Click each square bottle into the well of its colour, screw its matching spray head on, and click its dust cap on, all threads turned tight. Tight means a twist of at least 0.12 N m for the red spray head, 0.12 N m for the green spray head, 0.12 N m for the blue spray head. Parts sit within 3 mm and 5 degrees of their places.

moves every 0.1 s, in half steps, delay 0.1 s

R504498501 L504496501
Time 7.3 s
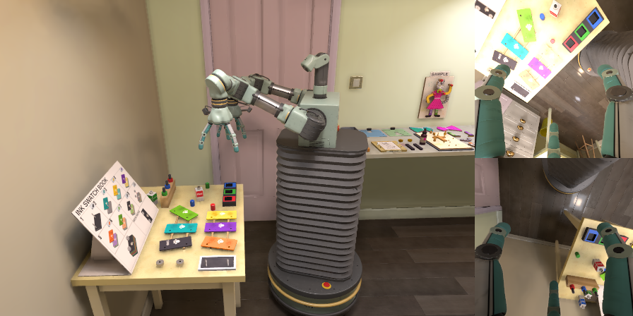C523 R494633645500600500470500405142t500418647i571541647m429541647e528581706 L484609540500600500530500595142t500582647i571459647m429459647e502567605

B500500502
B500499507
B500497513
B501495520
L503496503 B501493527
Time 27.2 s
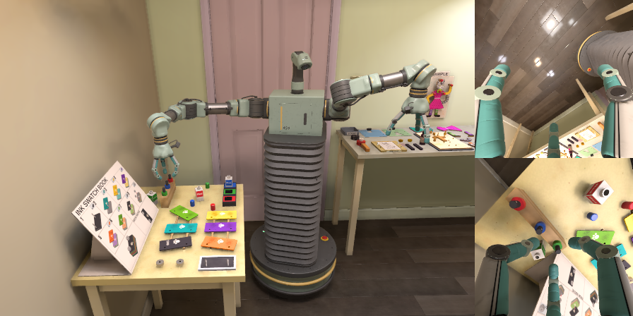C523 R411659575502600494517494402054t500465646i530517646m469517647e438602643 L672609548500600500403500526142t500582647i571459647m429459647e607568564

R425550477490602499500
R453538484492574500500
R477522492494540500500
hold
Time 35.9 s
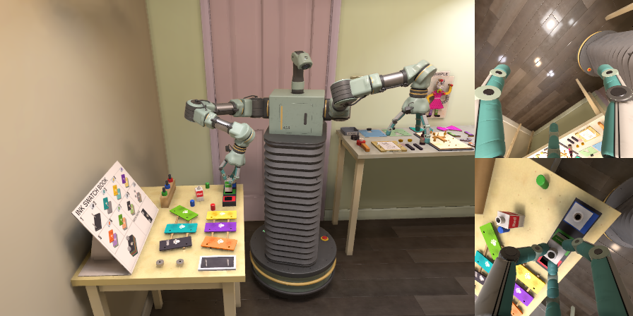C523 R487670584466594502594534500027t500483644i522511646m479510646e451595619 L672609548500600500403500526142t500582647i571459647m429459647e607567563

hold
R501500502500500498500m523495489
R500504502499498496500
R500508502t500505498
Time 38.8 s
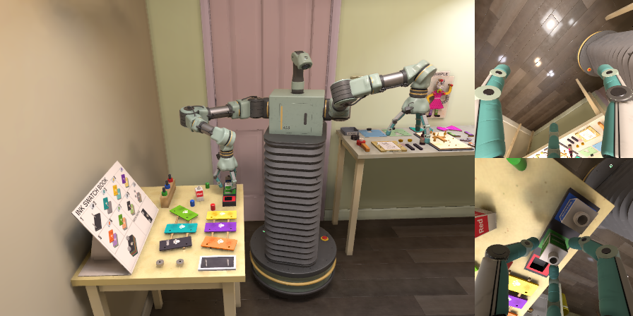C523 R487678584500600500600500499054t500465646i530518646m470517646e441606636 L672609548500600500403500526142t500582647i571459647m429459647e607567563

Rt500503500i497498500m503498500
R502500500t500505500m504498500
R502502500i497498500
Rt500505500i497498500m504498500
Rt500505500i497498500m504498500
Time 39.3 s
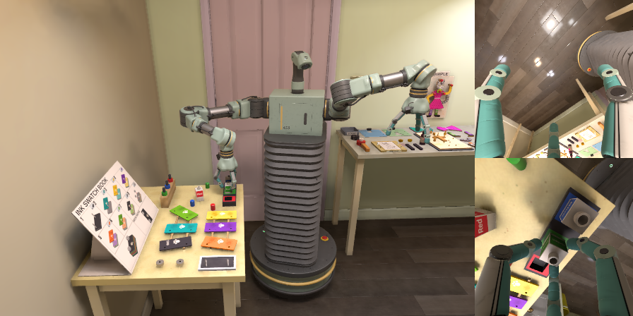C523 R487678584500600500600500499045t500470646i527516646m474515646e441607636 L672609548500600500403500526142t500582647i571459647m429459647e607567563

Rt500505500i497498500
R501498502t500505500i497498500m503498500
Rt500504500i497498500m503498500
Rt500505500i499500500m499500500
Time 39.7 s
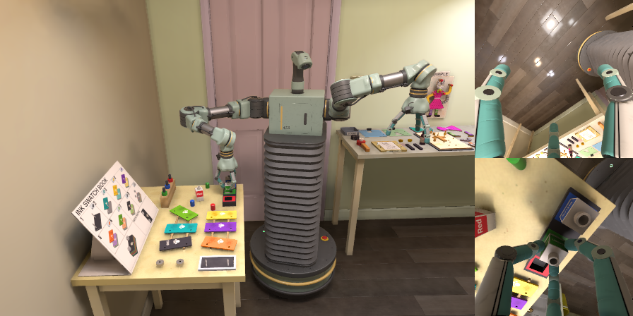C523 R487678584500600500600500499037t500476647i524514646m477513646e441607636 L672609548500600500403500526142t500582647i571459647m429459647e607567563

Rt500505498i493496498m507496498
Rt500510495i486492494m515492493
Rt500514493i480488490m522488489
Rm520489490
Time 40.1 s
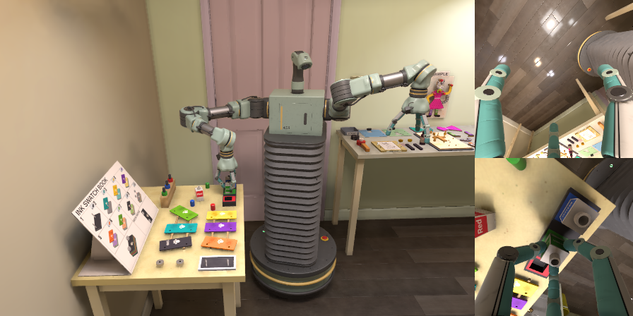C523 R487678584500600500600500499032t500479645i523512646m479512646e441607636 L672609548500600500403500526142t500582647i571459647m429459647e607567563

Ri481490490
Rt500515493i478489489m522488488
R500496500501502496500t500517492i475488487m524487486
R498498500502504492500m525487486
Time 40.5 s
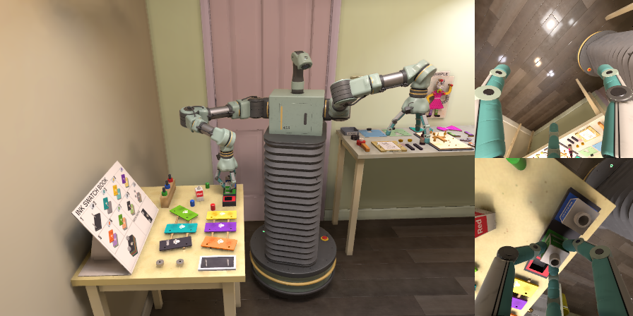C523 R487678584500600500600500499031t500479645i522512645m479511646e441607636 L672609548500600500403500526142t500582647i571459647m429459647e607567563

R495510503
R497524505
R496530507
R496536509
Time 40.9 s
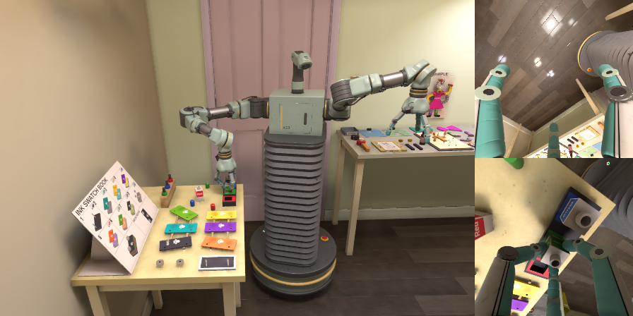C523 R486679584504600500600496497030t500480645i522512645m479512645e440608637 L672609549500600500403500526142t500582647i571459647m429459647e607567563

hold
R500528508
R503504505
R506484501e503486486
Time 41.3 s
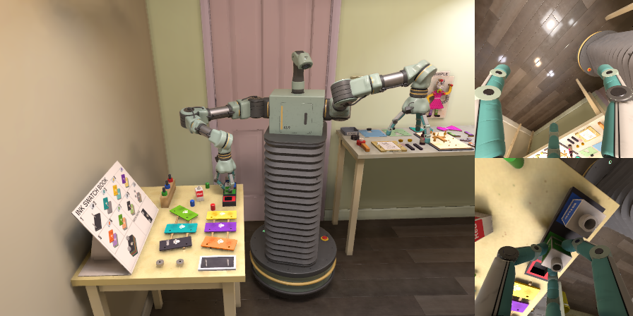C523 R486680584503600500600497497028t500482643i522510644m479510644e440609638 L672609548500600500403500526142t500582647i571459647m429459647e607568563

R506482501
hold
R506486501t500516492i476489487m524489487
hold
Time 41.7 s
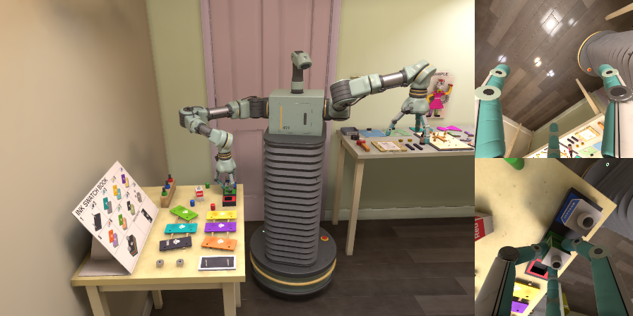C523 R486680584504600501600497497028t500481644i522510645m479510645e440607637 L672609548500600500403500526142t500582647i571459647m429459647e607567563

hold
R504488501t500512494i481492491m519491491
R504486501t500504498i493497497m507497497
R504468501t500499500i501500500m499500500
R500446500t500498500i502501500m498501500
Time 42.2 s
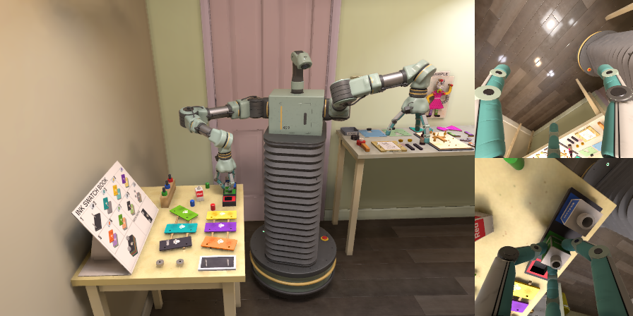C523 R486679584503600501600497497031t500480645i523509646m477509646e440607637 L672609548500600500403500526142t500582647i571459647m429459647e607567563

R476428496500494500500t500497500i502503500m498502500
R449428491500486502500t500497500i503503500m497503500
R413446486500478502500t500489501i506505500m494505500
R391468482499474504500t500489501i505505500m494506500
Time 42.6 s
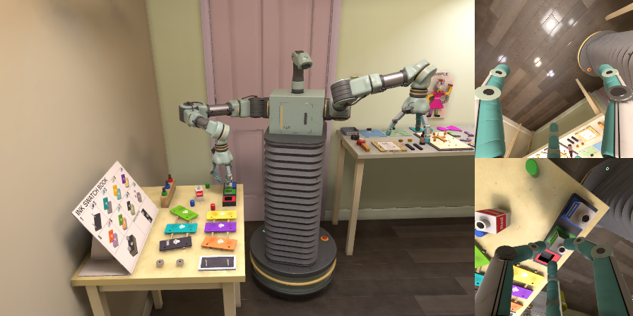C523 R479667582503600501600497504040t500475645i527513646m474512646e439601641 L672609548500600500403500526142t500582647i571459647m429459647e607567563

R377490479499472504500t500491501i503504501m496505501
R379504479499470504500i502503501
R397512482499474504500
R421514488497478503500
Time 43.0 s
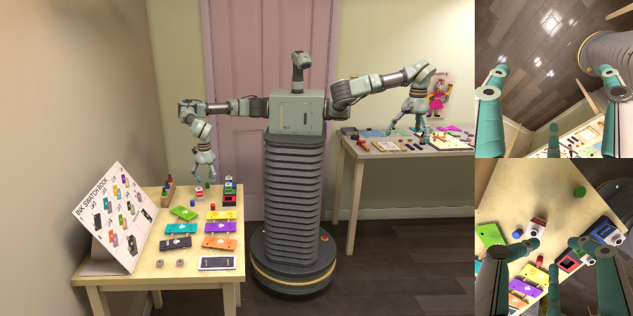C523 R458667578501600501598498520053t500466646i530517647m470517647e438600646 L672609548500600500403500526142t500582647i571459647m429459647e607567563

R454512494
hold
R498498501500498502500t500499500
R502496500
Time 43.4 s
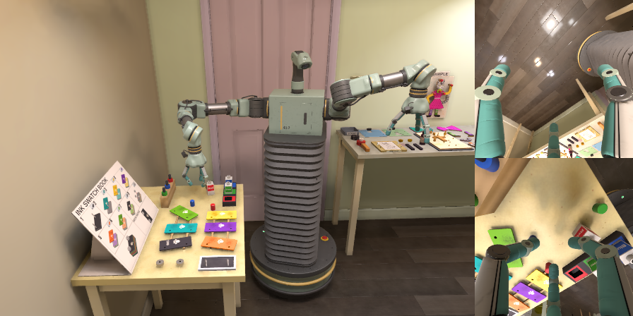C523 R452669578500600500597500526053t500466646i530517647m470517647e437601647 L672609548500600500403500526142t500582647i571459647m429459647e607567563

hold
R505496503
R514492516
R527486532
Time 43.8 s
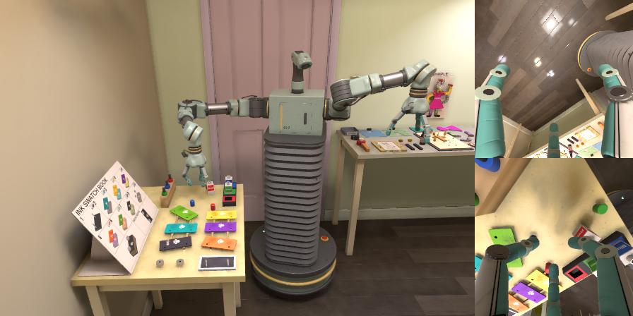C523 R452669578500600500597500526054t500465646i530517647m470517647e437601647 L672609548500600500403500526142t500582647i571459647m429459647e607567563

R544484553500498500500
R557488566
R555500566500498500500
R546510553500498500500
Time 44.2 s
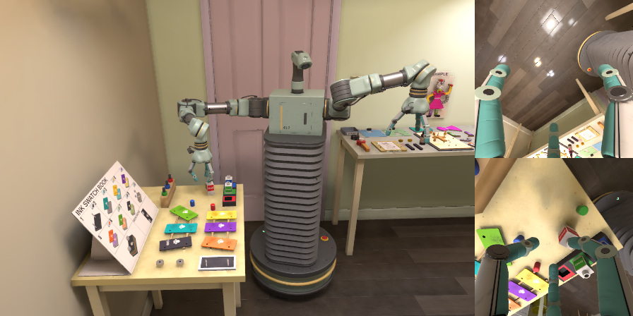C523 R460667588500600500596500527054t500465646i530517647m470517647e436601654 L672609548500600500403500526142t500582647i571459647m429459647e607567563

R527510532e500500508
hold
hold
hold
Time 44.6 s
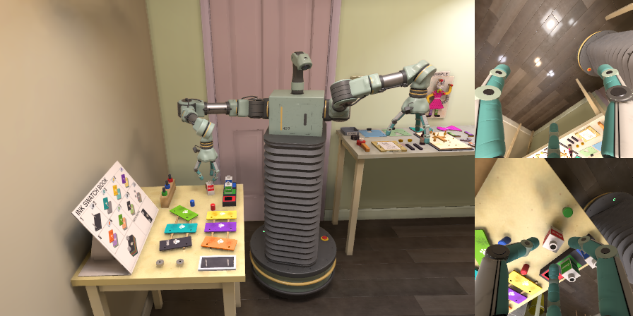C523 R464669591500600500596500527054t500465646i530517647m470517647e435601656 L672609548500600500403500526142t500582647i571459647m429459647e607568564

hold
R504516501
R504536499
R502548499
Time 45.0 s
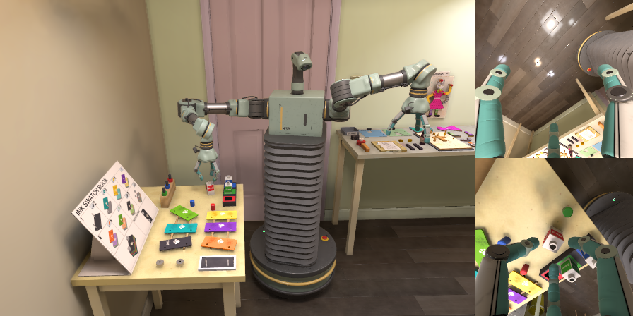C523 R464671591500600500596500527054t500465646i530517647m470517647e435602655 L672609548500600500403500526142t500582647i571459647m429459647e607568564

R502548499
R502536500
R501524502
R501510502
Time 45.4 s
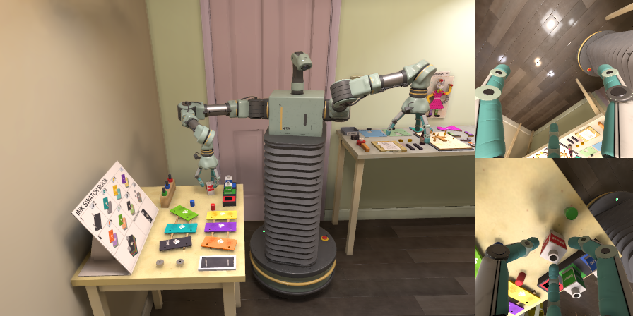C523 R464679591500600500596500527054t500465646i530517647m470517647e436605654 L672609548500600500403500526142t500582647i571459647m429459647e607568564

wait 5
R502496500
hold
hold
Rt500504500i495498500m504498500
R502498500
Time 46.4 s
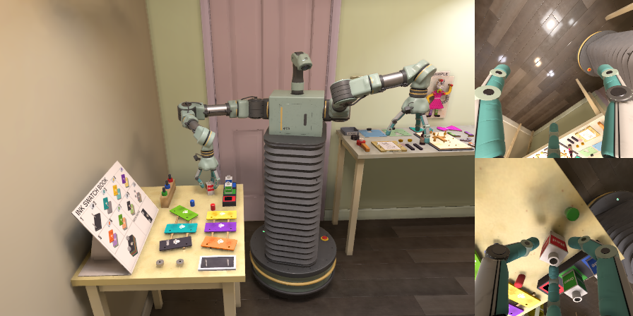C523 R464679591500600500596500527052t500466646i530517647m470517647e436605654 L672609548500600500403500526142t500582647i571459647m429459647e607568564

Rt500504500i495497500m504498500
Rt500504500i495497500m504498500
Rt500504500i495497500m504498500
Rt500504500i495497500m504498500
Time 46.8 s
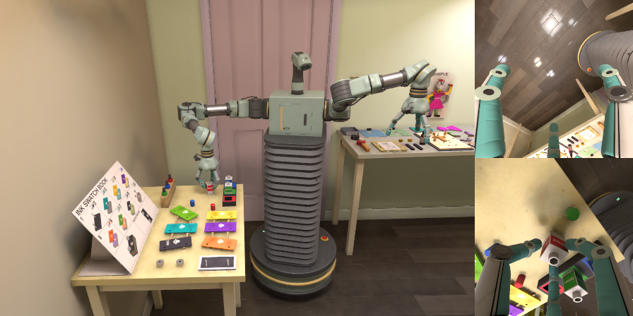C523 R464680591500600500596500527040t500471646i524514647m475514647e436605654 L672609548500600500403500526142t500582647i571459647m429459647e607568564

Rt500504501i495497500m504497500
R501494502t500504501i500500499m500500499
R502476500500504500500t500504500i500501499m500501499
R504452499500508500500t500504498i493497497m507497497
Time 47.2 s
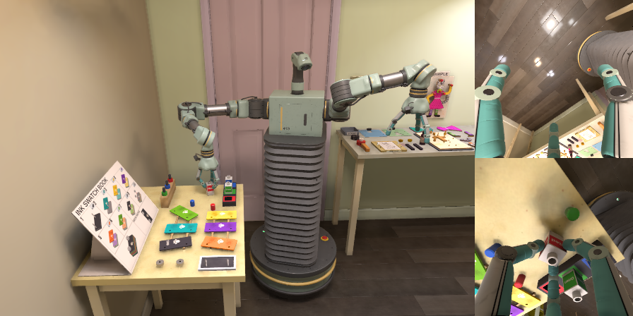C523 R464679591500600500596500527037t500475647i523513647m475514647e436605654 L672609548500600500403500526142t500582647i571459647m429459647e607568564

R513422489500514500500t500510496i483490493m517491494
R526402480500516500500t500516492i475485487m525486488
R543400460500518502500t500518492i474486486m526486487
R561412441500518502500i474488486
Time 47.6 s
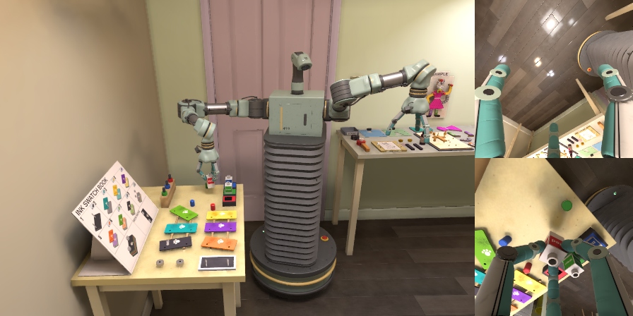C523 R467665587500600500598500518031t500477646i521510646m478512646e436600651 L672609548500600500403500526142t500582647i571459647m429459647e607568564

R575446426500518500500t500517492e537462398
R581482420500518500500
R577526425500518500500
R568560437500518500500
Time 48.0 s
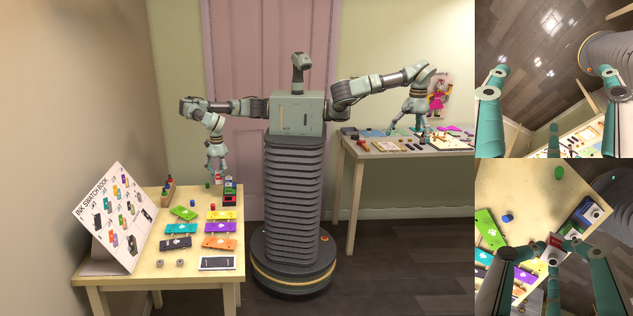C523 R480660574499600500600501508031t500477646i520510646m478512646e443595634 L672609548500600500403500526142t500582647i571459647m429459647e607568564

R549570455500516500500
R532564471498512500500
R516540487498508500500
R507518496
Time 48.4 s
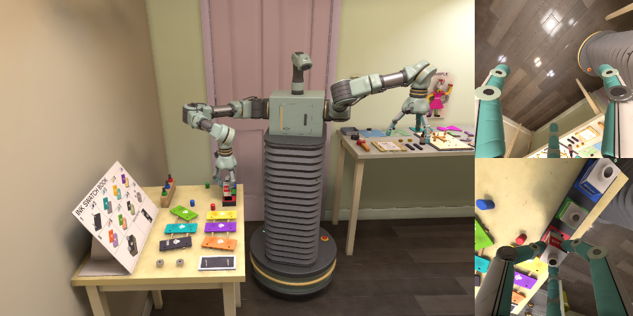C523 R486671567500600500600500500031t500477646i520510646m478512646e447602625 L672609548500600500403500526142t500582647i571459647m429459647e607568564

hold
hold
hold
R501504502t500518491i473488485m527487485
R499510504500502500500
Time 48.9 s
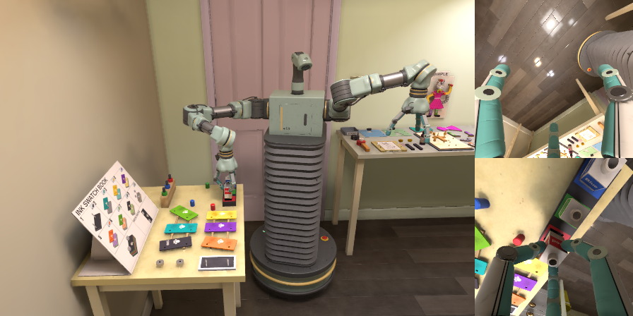C523 R487672567500600500600500499031t500478646i521510646m478512646e447602624 L672609548500600500403500526142t500582647i571459647m429459647e607568564

R499518504t500519491i472488485m528487485
R499520504t500518491i472488484m528487484
R501524502
R501528502i471487484
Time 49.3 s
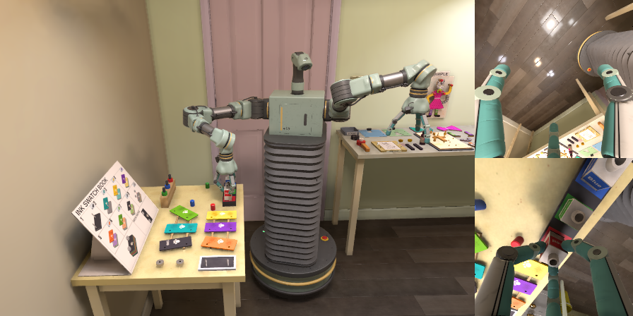C523 R486675567500600500600500498031t500478645i521511646m478512646e446604624 L672609548500600500403500526142t500582647i571459647m429459647e607568564

R501534504
R499538506
R496536507
R496540509i472485484m527485485
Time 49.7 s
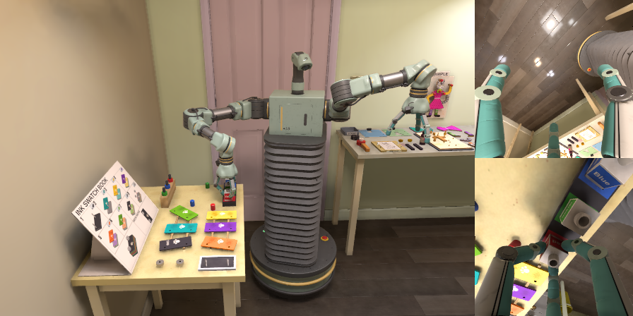C523 R486679567500600499600500498030t500479645i521511646m478512646e446607625 L673609549500600500403500526142t500582647i571459647m429459647e607568564

hold
R500532508
R503506505
R506486501
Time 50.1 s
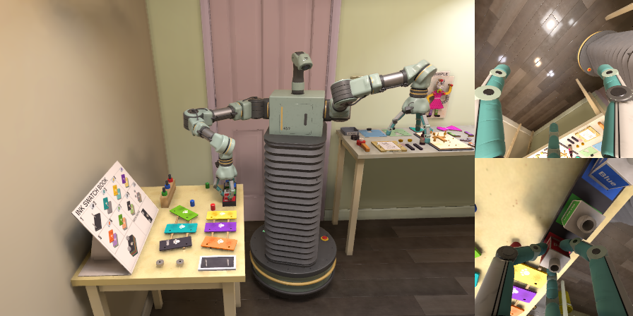C523 R486681568500600499600500498028t500481643i520508645m477509645e446608625 L672609548500600500403500526142t500582647i571459647m429459647e607568564

R506482500
hold
R506486501
hold
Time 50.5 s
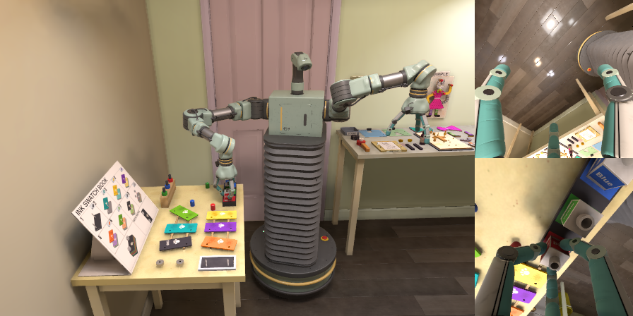C523 R486680567500600500600500498028t500480644i520507646m477508646e446607624 L672609548500600500403500526142t500582647i571459647m429459647e607568564

hold
Rt500513494i479491489m521492490
R506486501500494500500t500504498i492497497m508497497
R506464501500472500500t500499500i501500500m499500500
R502438500500446500500t500498500i502501500m498501500
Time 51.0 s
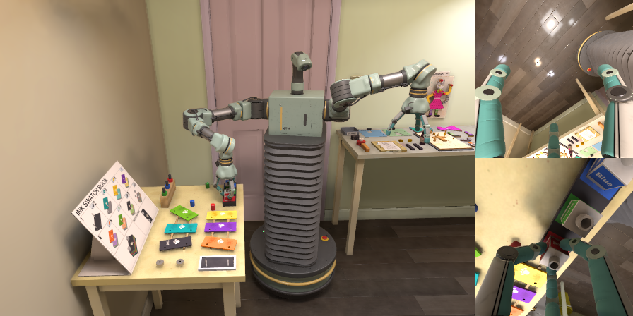C523 R486680568500600500600500500030t500478645i521508646m476508646e446606624 L672609548500600500403500526142t500582647i571459647m429459647e607568564

R481414501500418500500
R454410503500398500500
R417428501500390500500t500498501i502504500m501502500
R390452501500388500500t500497501i502505500m501504500e485454544
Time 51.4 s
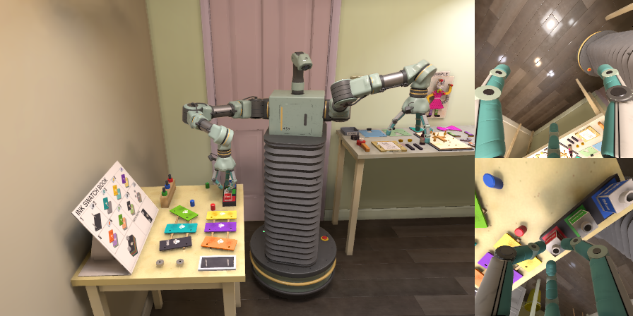C523 R482666567500600500589500546033t500477645i523508646m475509646e445597628 L673609548500600500403500526142t500582647i571459647m429459647e607568564

R371472502500390500500t500496501e485466542
R367482503500390500500t500497501i501503500e489474536
R369488504500390500500t500498501m500502501
R371490502500392502500
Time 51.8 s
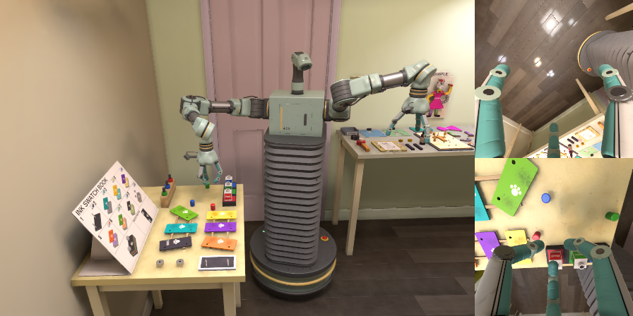C523 R460662568500600500543500590038t500473646i524513646m476513646e442592636 L672609548500600500403500526142t500582647i571459647m429459647e607568564

R373494503500392502500
R374496501500392502500
R375500503500394500500
R378504502500396500500
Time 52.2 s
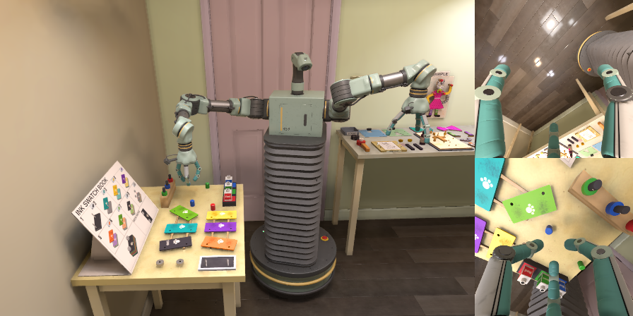C523 R438661568500600500481500598040t500473647i525514646m476514647e442592637 L672609548500600500403500526142t500582647i571459647m429459647e607568564

R384508503500400502500
R398508503498408501500
R420508504498424501500
R452504502500450502500
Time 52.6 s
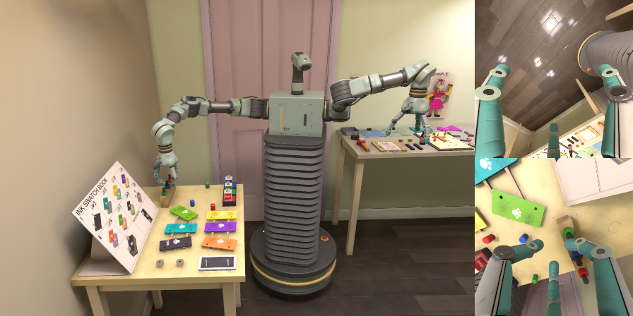C523 R418663568501600500431500572040t500473647i525514646m476514647e443594633 L672609548500600500403500526142t500582647i571459647m429459647e607568564

hold
hold
R503496503
hold
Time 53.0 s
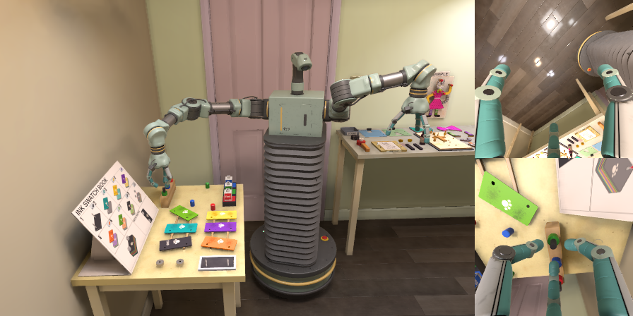C523 R413664568500600500420500560040t500473647i525514646m476514647e444595631 L672609548500600500403500526142t500582647i571459647m429459647e607568564

R503500503i499500500m502499499
R503518503t500504499i494497499m506496498
R505536505t500501500i499500500m501499500
R505548505t500505499i494496498m507496498
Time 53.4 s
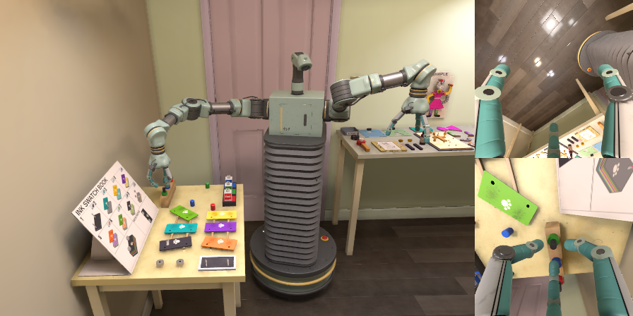C523 R413665568500600500420500560034t500474646i522513646m479512646e443597632 L672609548500600500403500526142t500582647i571459647m429459647e607568564

R503548505t500499501i501501501m498501501
R503538503
R503524503
R504510501t500499500
